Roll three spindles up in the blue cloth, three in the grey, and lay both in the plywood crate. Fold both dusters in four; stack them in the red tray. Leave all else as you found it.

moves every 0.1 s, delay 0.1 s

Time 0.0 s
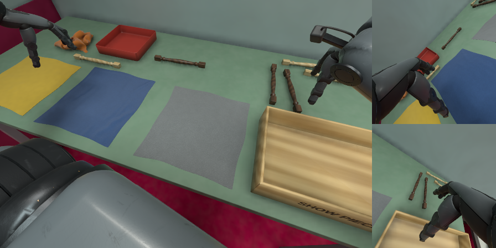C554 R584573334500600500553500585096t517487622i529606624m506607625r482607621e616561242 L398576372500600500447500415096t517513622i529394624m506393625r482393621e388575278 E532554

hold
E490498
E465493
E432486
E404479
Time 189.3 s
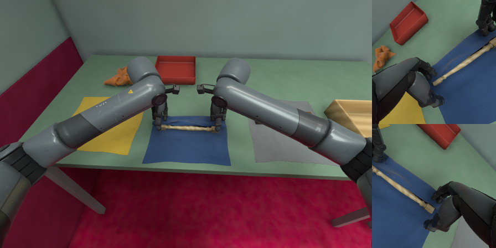C549 R529619357498593464505536593058t517509623i527584625m506584624r484584621e596579291 L476620357499593464495464407058t517491624i527417625m506416625r484416621e409584291 E500549

hold
L500502500
hold
L500502500
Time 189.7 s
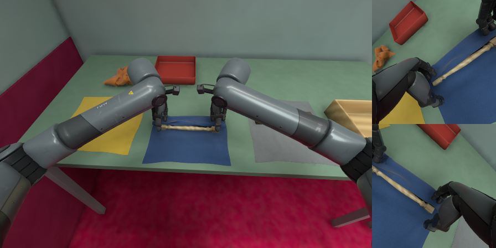C549 R529619357498593464505536593058t517509623i527584625m506584624r484584621e596579291 L476620357499593464495464407058t517491624i527417625m506416625r484416621e409584291 E500549

hold
L500502500
hold
L500502500
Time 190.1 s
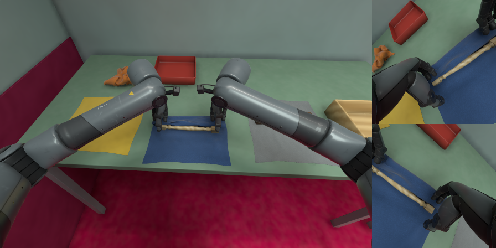C549 R529619357498593464505536593058t517509623i527584625m506584624r484584621e596579291 L477621357499593464495464407058t517491624i527417625m506416625r484416621e409585291 E500549

L500500500
Li500499500
Li500498499
hold
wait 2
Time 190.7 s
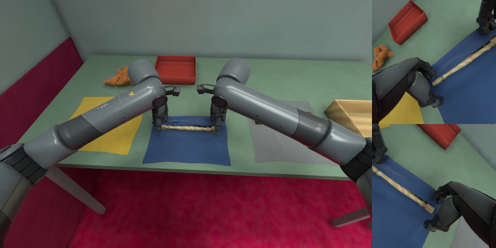C549 R529619357498593464505536593058t517509623i527584625m506584624r484584621e596579291 L477621357499593464495464407058t517491624i527416624m506416625r484416621e409585291 E500549

Li500500501
R500501500
hold
R500502500
R500502500
hold
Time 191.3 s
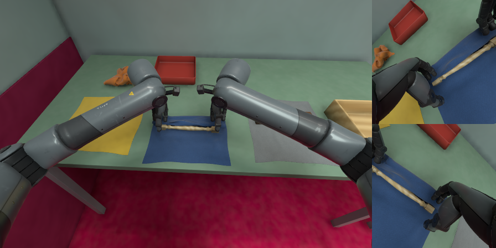C549 R529620357498593464505536593058t517509623i527584625m506584624r484584621e596579291 L477621357499593464495464407058t517491624i527416625m506416625r484416621e409585291 E500549

R500502500
Li500500499
R500502500
hold
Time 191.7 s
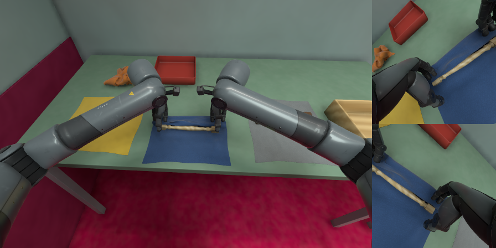C549 R529621357498593464505536593058t517509623i527584625m506584624r484584621e596579291 L477621357499593464495464407058t517491624i527416625m506416625r484416621e409585291 E500549

R500500500
Ri500501500
Li500500501
hold
Ri500501500
hold
Ri500501500
R500500501 L500500503
R500500504i500502500 L500500506
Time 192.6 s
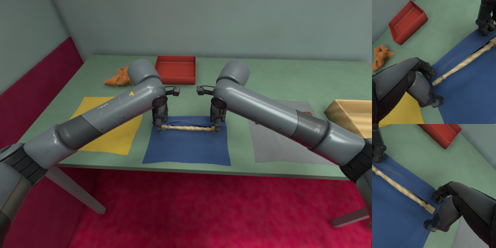C549 R529621357498593464505536593058t517509623i527583625m506584624r484584621e596579291 L477621357499593464495464407058t517491624i527417625m506416625r484416621e409585291 E500549

R500500507 L501500508i500499499
R501500508 L501501509
R501500507 L500501509
R500500507 L501500509
